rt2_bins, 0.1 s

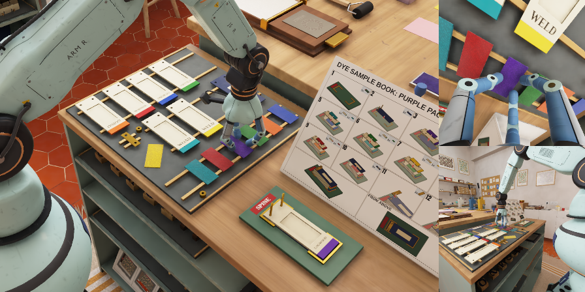R 521 -69 31, 0 0 -100, 100 0 0, 32, tips 0 -26 147, 18 14 146, -18 14 146. Base. Camera -174 -639 880, 53 48 -70, 70 -72 3

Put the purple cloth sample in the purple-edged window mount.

0 128 128 129 128 128 128 225 128 128 128 128 128 128 128 128 128 128 128 128
